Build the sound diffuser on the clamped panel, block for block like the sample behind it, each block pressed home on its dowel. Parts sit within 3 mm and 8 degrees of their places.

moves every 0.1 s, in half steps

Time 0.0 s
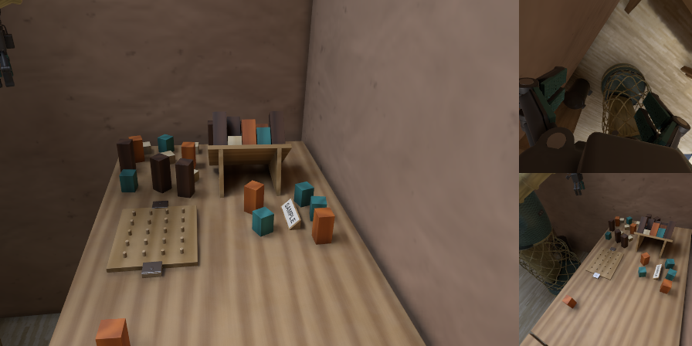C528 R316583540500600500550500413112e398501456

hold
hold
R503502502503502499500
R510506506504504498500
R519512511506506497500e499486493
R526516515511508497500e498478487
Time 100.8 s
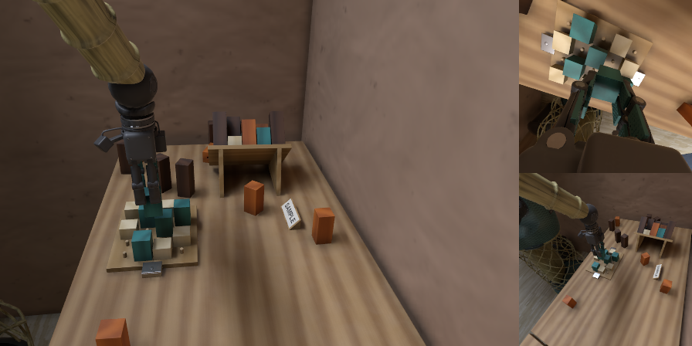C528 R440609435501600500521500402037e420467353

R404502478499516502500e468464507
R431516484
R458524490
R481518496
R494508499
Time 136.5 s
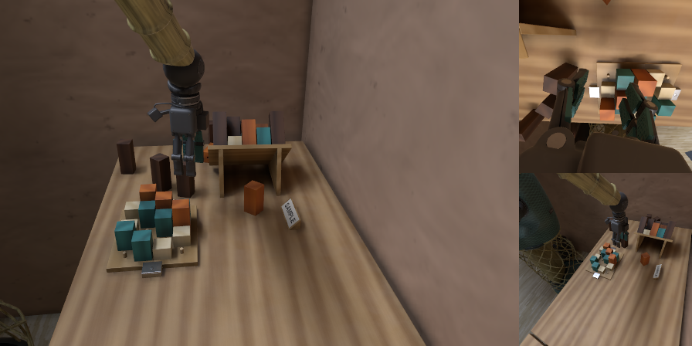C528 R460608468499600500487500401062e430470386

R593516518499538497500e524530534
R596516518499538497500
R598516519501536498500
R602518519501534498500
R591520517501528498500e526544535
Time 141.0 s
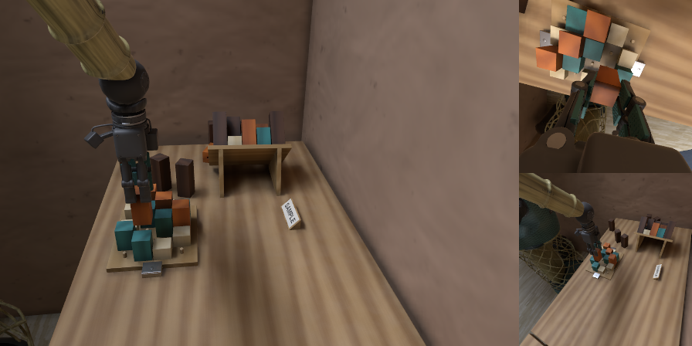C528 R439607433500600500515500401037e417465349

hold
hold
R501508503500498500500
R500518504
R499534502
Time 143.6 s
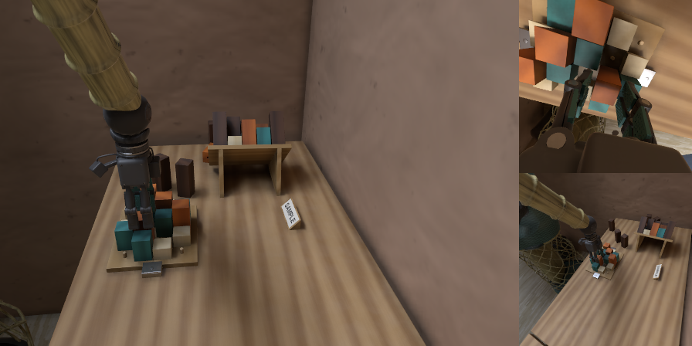C528 R439622433501600500516500401050e426471360

R500496500500500500512
R500476504
R501454514
R507446541500504500500
R514452572499510502500e500488532
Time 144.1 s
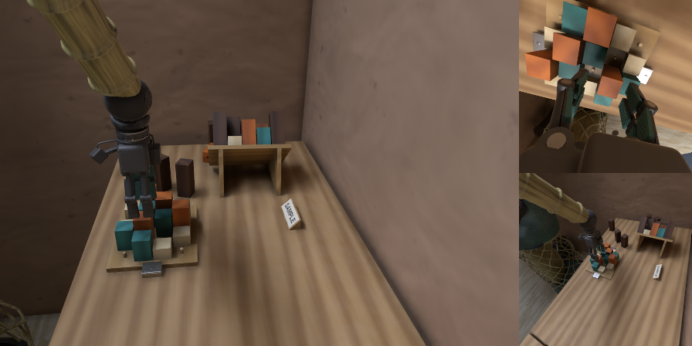C528 R440615437501600500514500401062e423467359

R520468594499516502500e513496562
R522484602500518500500e519498584
R521492604502520501500
R520494606502522501500
R522496607503522499500e513506595
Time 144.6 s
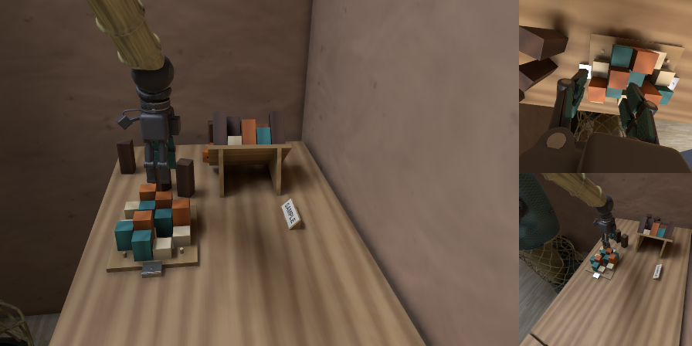C528 R446609464500600500497500400062e427467381

R522496607501520498500e513510590
R521498604500520500500
R521500600502518501500
R517504579503512499500
R511506553
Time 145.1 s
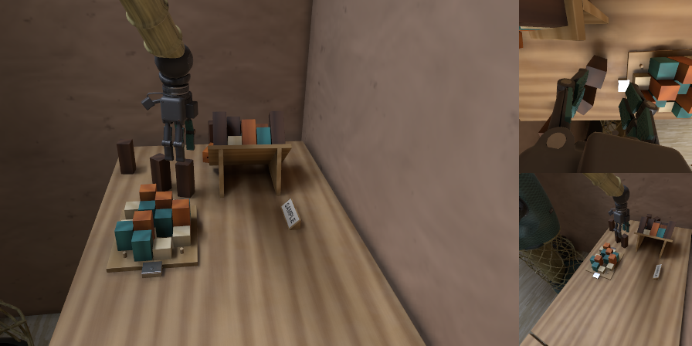C528 R451609490500600499480499402062e429470405

R504504525503502499500e505510519
Re504506500
R501500498
hold
hold
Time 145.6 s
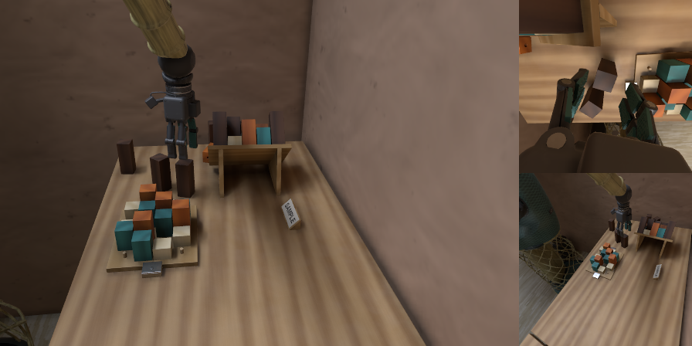C528 R452610493500600501480500402062e430472407

hold
hold
R501500498
hold
hold
hold
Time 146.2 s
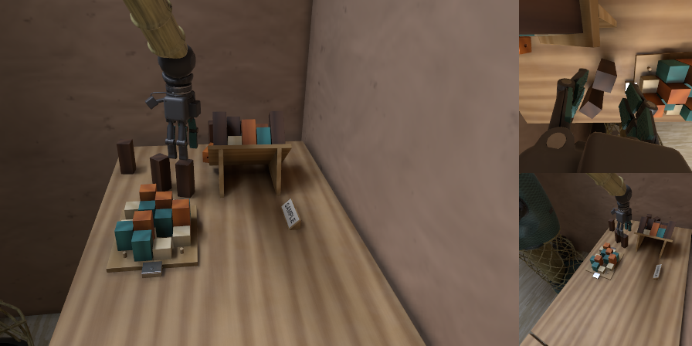C528 R452610493500600501480501402062e430472407

R498518503
R497534505
R500542504e510522522
R501538503500500500486e511520518
R500526500e508514514
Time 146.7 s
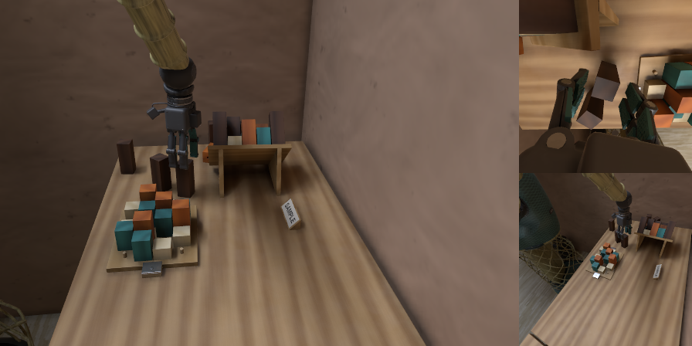C528 R452617494500600500479500402062e432475411

R499514502e504508509
R499506502e502504504
Re500502500
hold
R498500499500500500460
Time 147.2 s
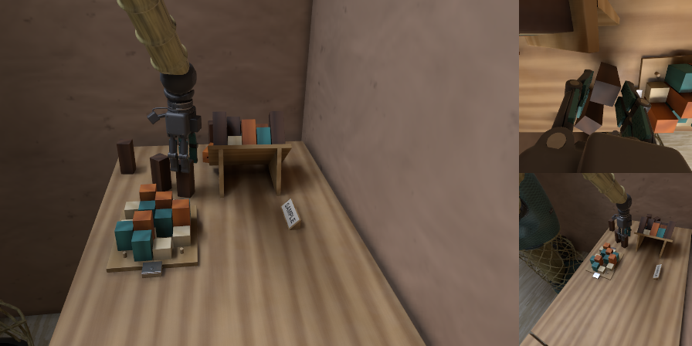C528 R452620494500600500480500402048e432477412

R499498502500500500460
R499500502498500499460
R500500500498500499490
R498496499500500500490
R500478496500498500490
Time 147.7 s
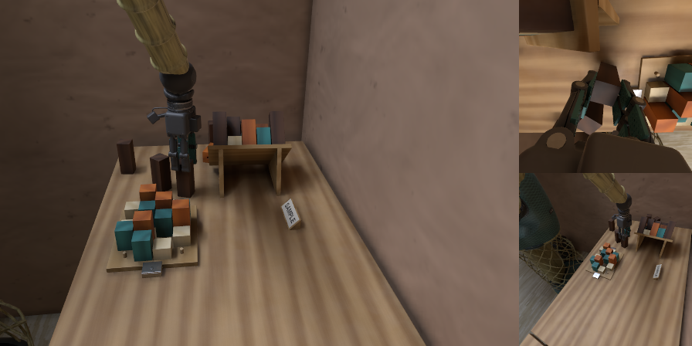C528 R452620494500600500480500402037e432476413

R501456487e492480466
R501440466500490500500
R504434445500480500500
R506438432500474500500
R507444428500472500500e494486398
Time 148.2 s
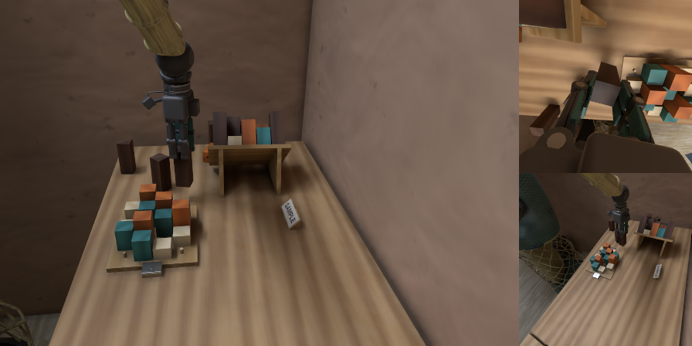C528 R453605483500600500493500400037e429469395

R507450428500470500500e495494396
R506454430498472499500e491496403
R503468442497480501500e489498427
R503480458497486501500
R502492480
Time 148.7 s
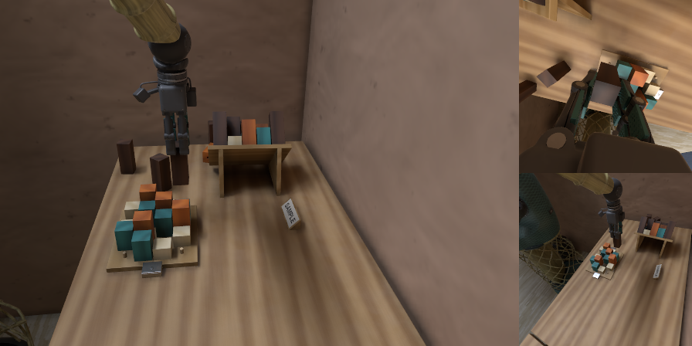C528 R454595467500600501514501401037e427468372

hold
hold
hold
R499506502
R501516503500498500500
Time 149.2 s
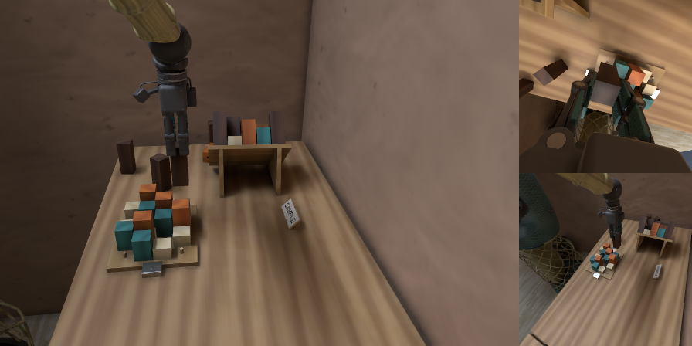C528 R455596466500600500515500401037e427468372

R502534501
R500550500e519520515
R497556501e522524517
R500554500
R500546500
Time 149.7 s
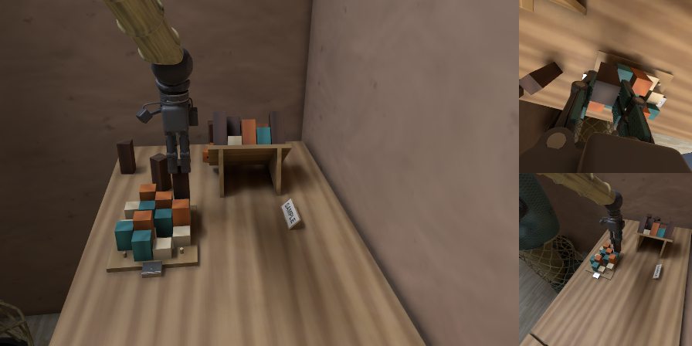C528 R455608466500600500516500401037e431473377

R497540501
R497530501
R500522500
R500518500
R499520502e510512503
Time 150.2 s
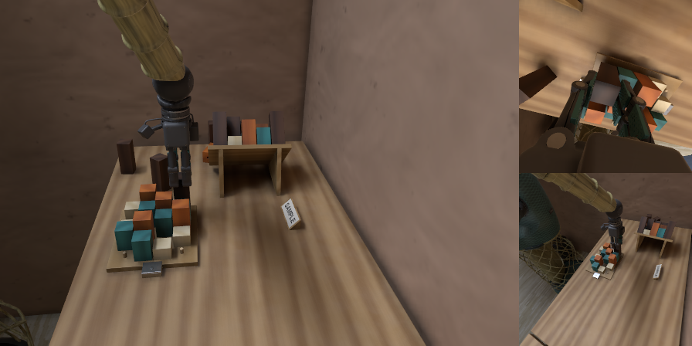C528 R455616466500600500516500401037e434476382

R499518502
R500518500
R499522502
hold
R499510502
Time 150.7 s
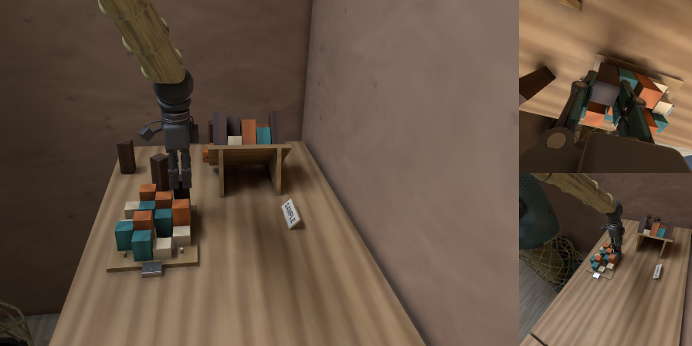C528 R455617466500600500516500401037e435477382

R500496500
R499494502
R499494502
hold
hold
R499494502502500501513
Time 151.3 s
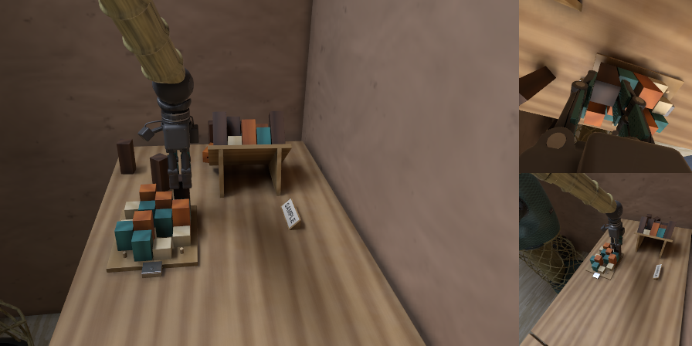C528 R455617466500600500516500401037e434476382

hold
hold
R498500499500500500500
R499488502500500500512
R498464508e489488487
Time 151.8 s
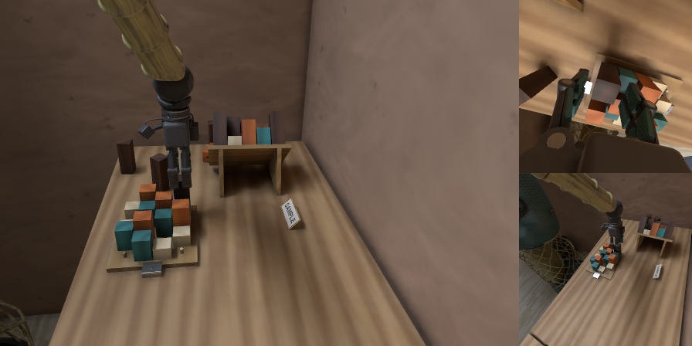C528 R455615466500600500516500401062e434475381

R494450527e488484498
R487452555e490484529
R485466583e496490560
R484484601500498500500e503500580
R485496607e504508590
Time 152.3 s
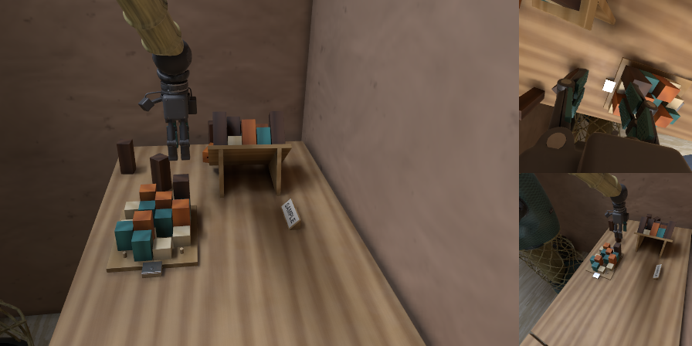C528 R451606486500600500517500401062e432473391

R489500604500498500500e504514590
R492504606500498500500e504520590
R497504606e503524587
R501504607502498501500e503528584
R507504605503496499500e502530582
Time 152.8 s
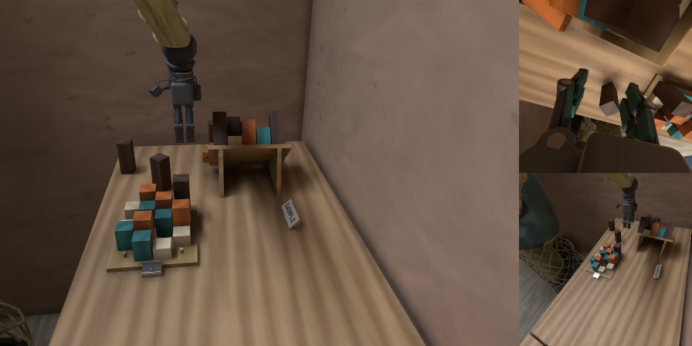C528 R451606511500600499518499402062e432478416

R510504604e499534582
R512504604e497540581
R517504604500498500500e496544580
R521502604e496548580
R525504602503498499500e494550579
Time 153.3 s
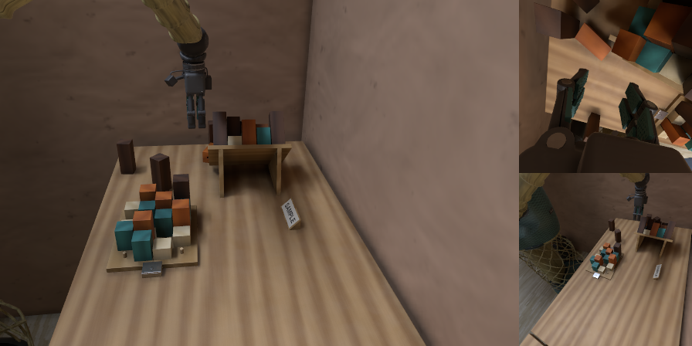C528 R455607543499600499520499402062e432490439

R529504602e490554577
R533504599501498498500e488562578
R536506599e484568581
R533510583501498498500e485564567
R527510561
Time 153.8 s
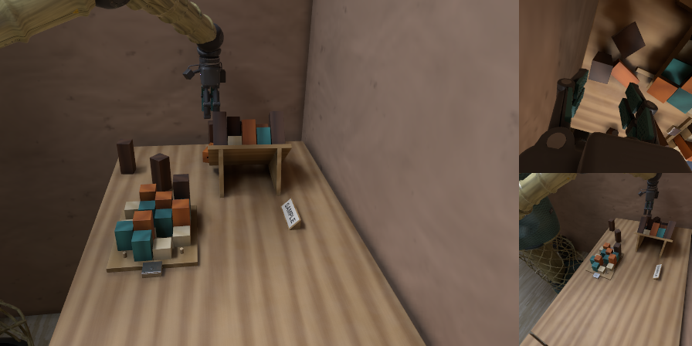C528 R463609568499600499522499402062e428507460

R517508535
R508504514
hold
hold
hold
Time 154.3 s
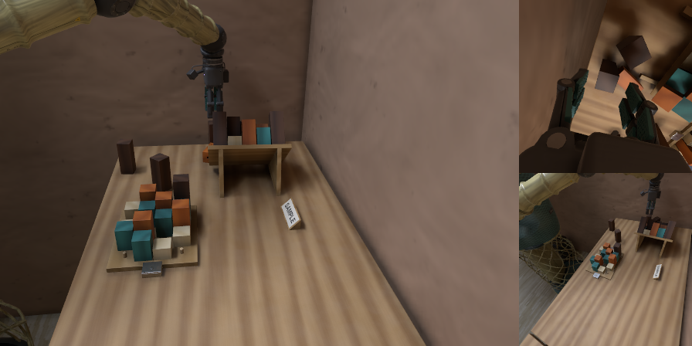C528 R465610571500600500522500402062e427511465

R501518498501498498500
R500534496
R500542496500498500500
R501538498500498500486
R500528500
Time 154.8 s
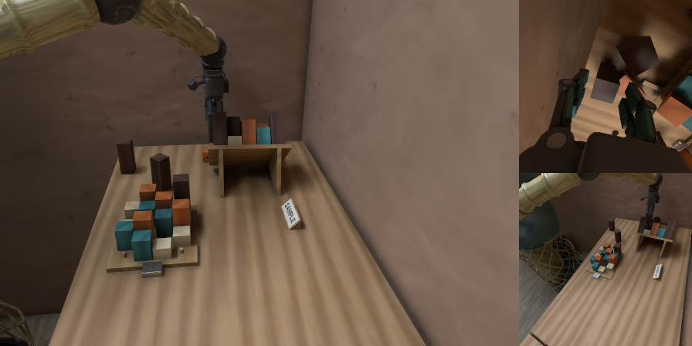C528 R465619570500600500524500403053e428515465

R500516500
hold
R498502499
R500500500500500500460
R500500500500500500460
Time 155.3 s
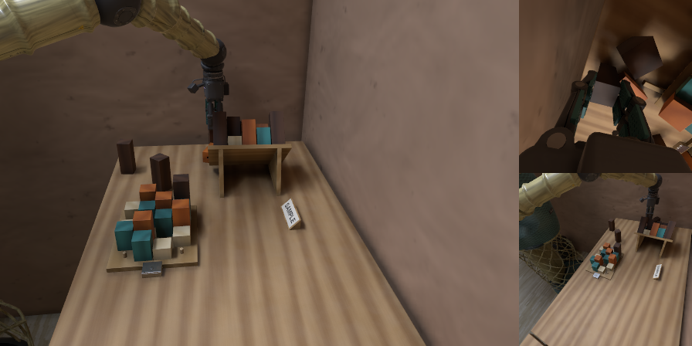C528 R465620570500600500524500403037e428516466

R499500502500500500463
hold
R498494499
R498472499e503488490
R500442500
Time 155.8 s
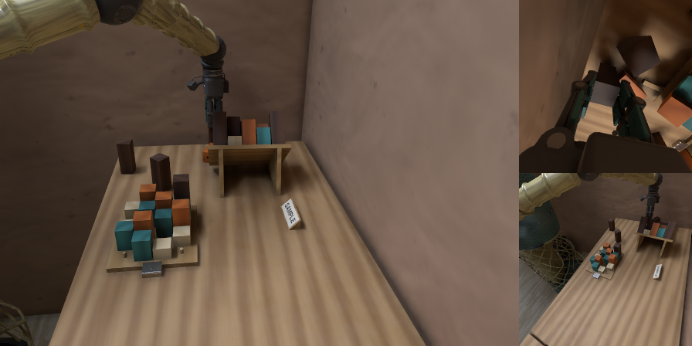C528 R465617570500600500524500403037e428515465

R501414498
R499398497
R495394488e494442471
R491402472e500440459
R486426444
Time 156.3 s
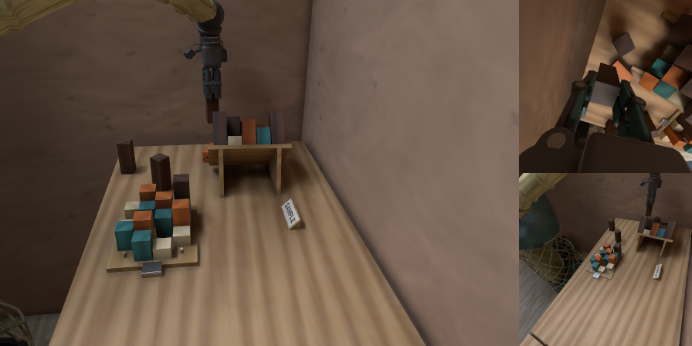C528 R464591566501600500524500403037e426500458

R479448419
R478472402499502502500
R480488394e515442405
R481500392499502502500e515452405
R482502393499502502500e511458407
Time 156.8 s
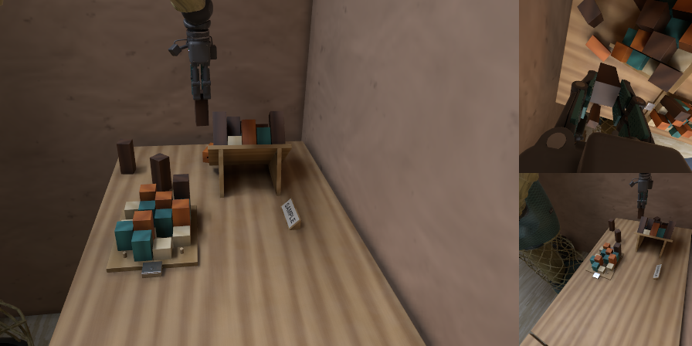C528 R459586542501600501523501403037e429482434

R482502393499502502500e508462410
R483502392e504464408
R488502392499502502500e503470410
R491502391497504501500e502474407
R492502392e500478408
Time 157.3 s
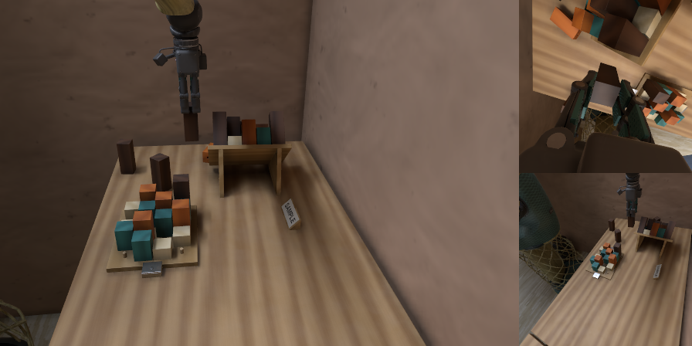C528 R455586510500600501520501402037e430473409

R493502390e496480406
R495502391499502502500e494484405
R498502391499504502500e493488404
R502502391e491492403
R504502392498502499500e488496404
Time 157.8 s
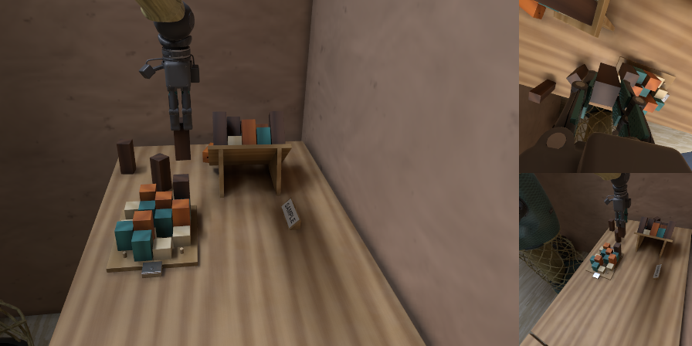C528 R454587484500600501518501402037e428469382

R504502392498502499500e486500403
R507502391e484504399
R510502390497502501500e482510398
R511502391497504501500e480514399
R513504392e477518399
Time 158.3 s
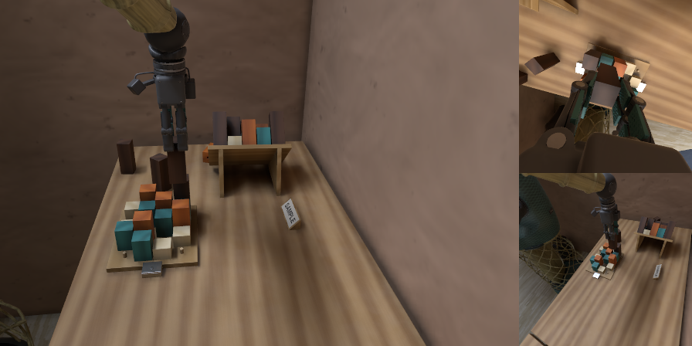C528 R456587452500600501516501401037e424471354

R516506392e474522400
R516518394498502499500e477530407
R516534403e484534419
R515562426e499536449
R512580451e514534480
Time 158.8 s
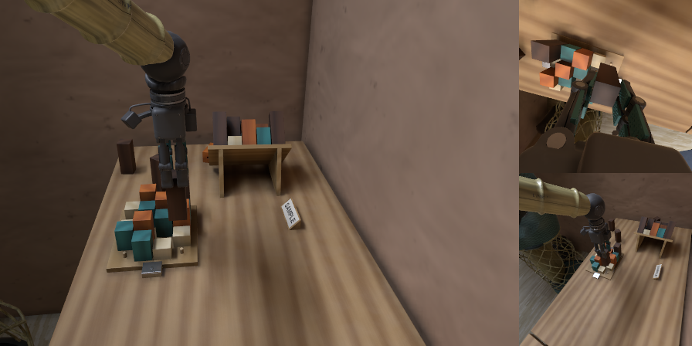C528 R460597428500600501516501401037e420479331

R507576476e521526503
R502554492e519518511
R498528499
hold
hold
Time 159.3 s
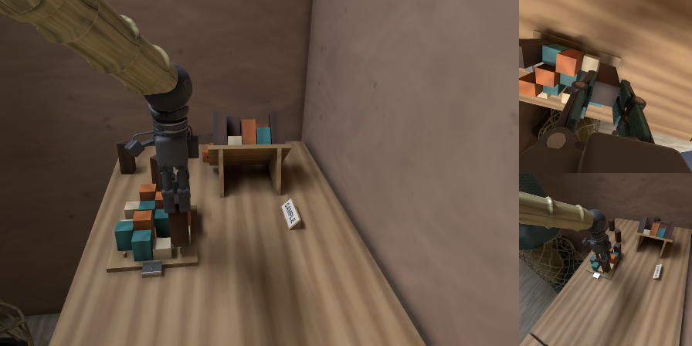C528 R461607426500600500515500401037e423483332

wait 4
R501498503
hold
hold
hold
R498506503
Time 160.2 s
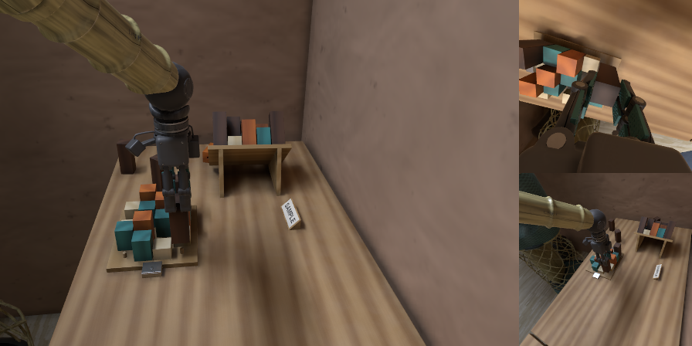C528 R461607426500600500515500401037e423483333

R499516506500498500500
R500526504
R499534502
R498534499e514516508
R498544499
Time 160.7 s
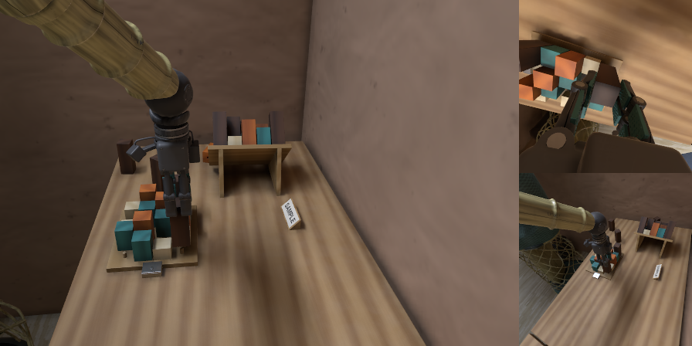C528 R461610427501600500516500401038e425484335

R498550499
R497550501
R497546501
R499546502
R499542502
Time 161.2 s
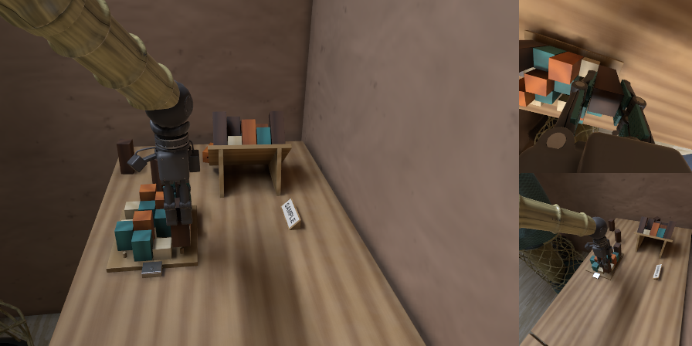C528 R461616427501600500516500401038e427486337

hold
R499516502
R499502502e502504497
R499500502e502504497
hold
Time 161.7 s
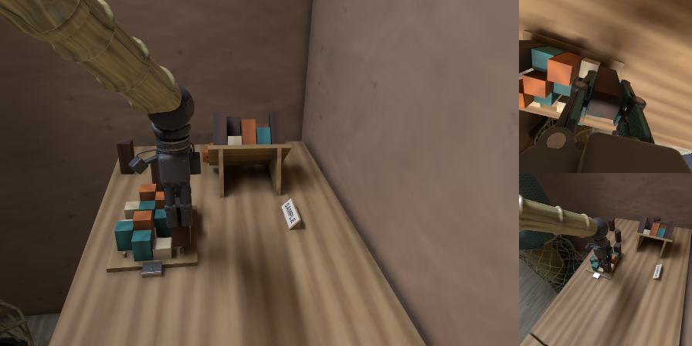C528 R461617427500600500516500401037e428486337

R498500499
hold
hold
hold
R499504502497498501500
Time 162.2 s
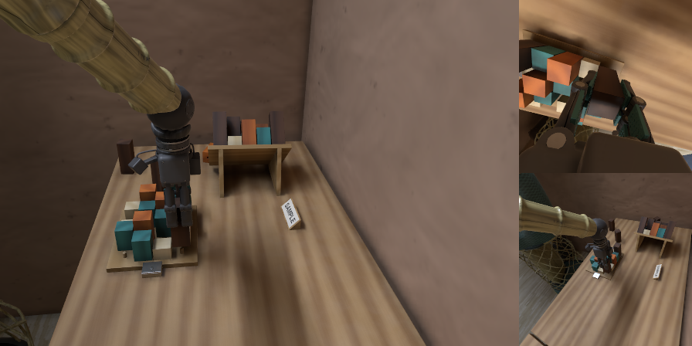C528 R461617427500600501516500401037e427487336

R499508502495496501500
R499510502495498501500
R498510499
hold
hold
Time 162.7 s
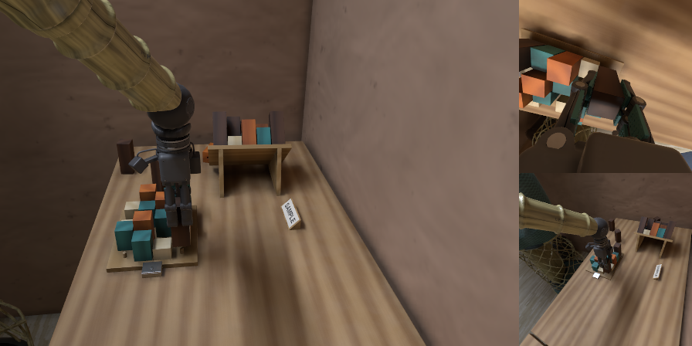C528 R461616427501600499518499402037e428486338

R498498499
R499488502
R500486504
hold
hold
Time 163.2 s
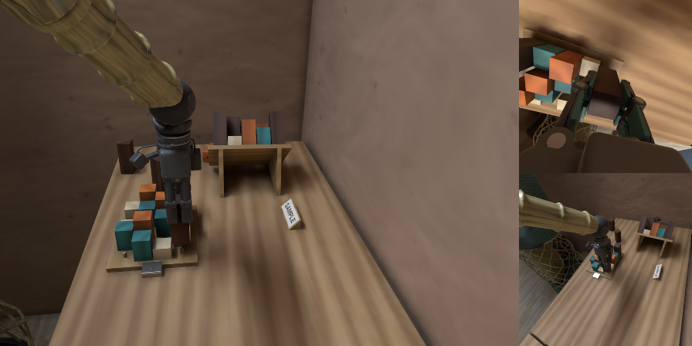C528 R461615427500600498518498402037e427485339

hold
hold
R498498499
R498502499
R498510496500504500500
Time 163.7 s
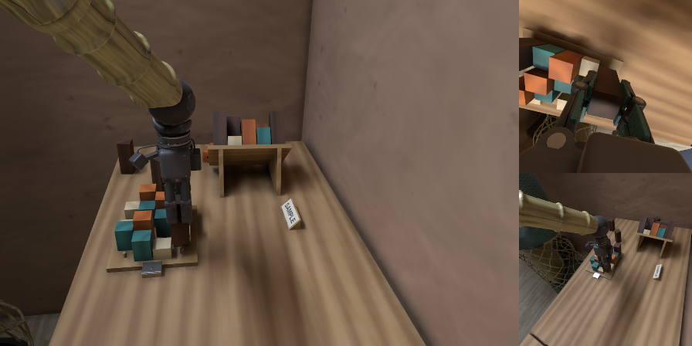C528 R461615427500600498518498402037e427485339

R499518497
R498524499e510512506
R497526501e512514507
R499522502e509510508
R500516500e506506506
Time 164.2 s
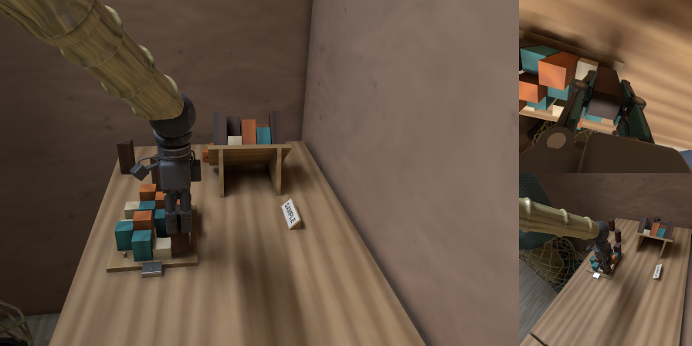C528 R461621426499600498516498401037e430487340

R500518500e508508507
R500520500e508508507
Re507510504
hold
hold
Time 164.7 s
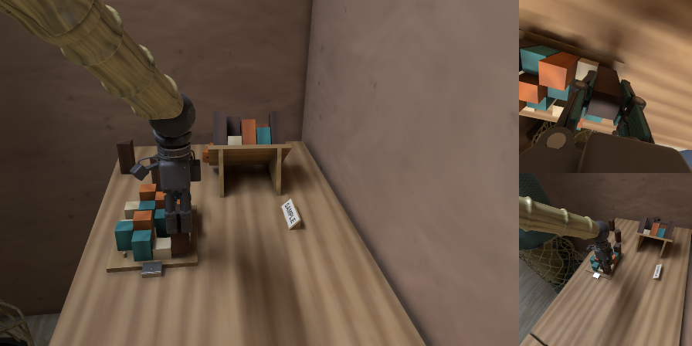C528 R461621427500600497516497401037e430487341

R500506500
R499494502
R499490502
hold
hold
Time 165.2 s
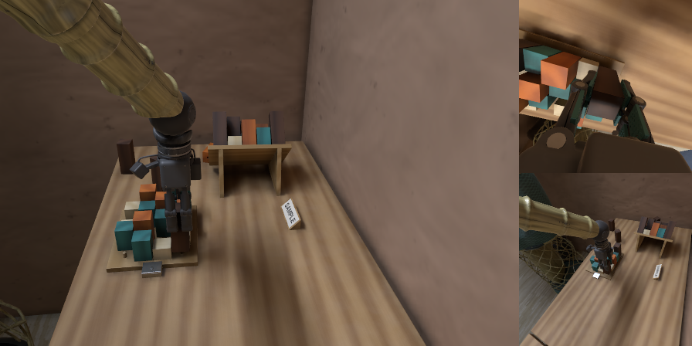C528 R461620427500600498516498401037e429486340

hold
R500500500500502500500
R501502498
R498506499
R497514501e507508504
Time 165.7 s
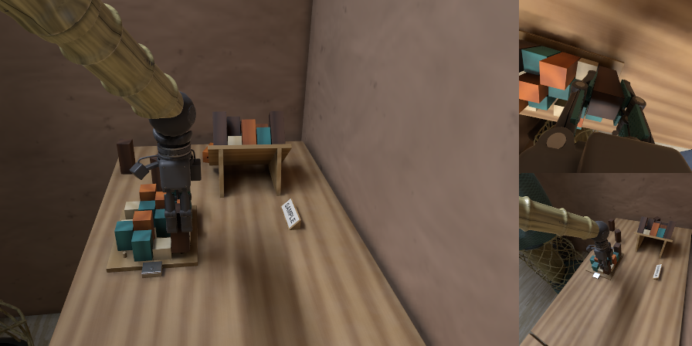C528 R461620426500600498515498401037e429486341

R499516502e509510505
R500518500e508510507
R500520500e505510503
Re506510501
hold
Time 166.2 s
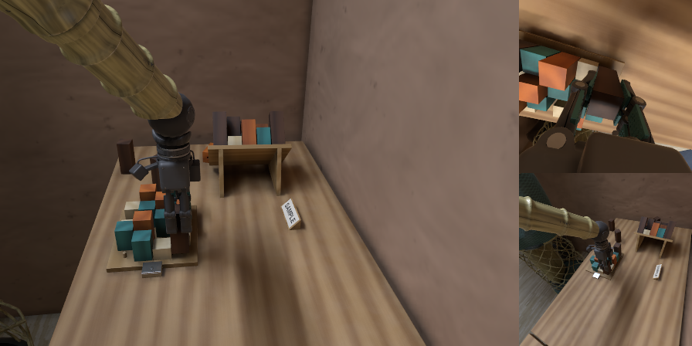C528 R461621427500600497515497401037e430486341

hold
R500506500
R499494502
R499492502
R497492501
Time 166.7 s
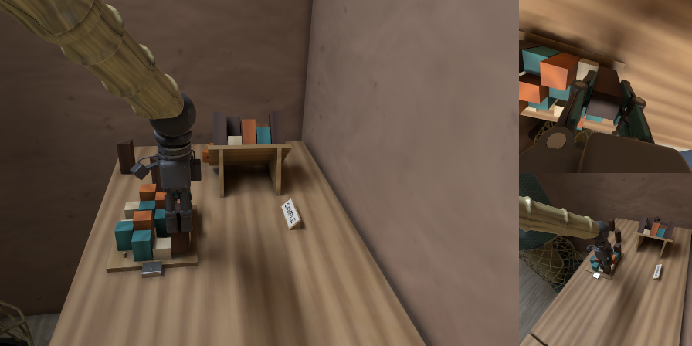C528 R461620427499600498515498401037e429486341

hold
hold
R501500498
R501500498500502500500
R500506500e503506499
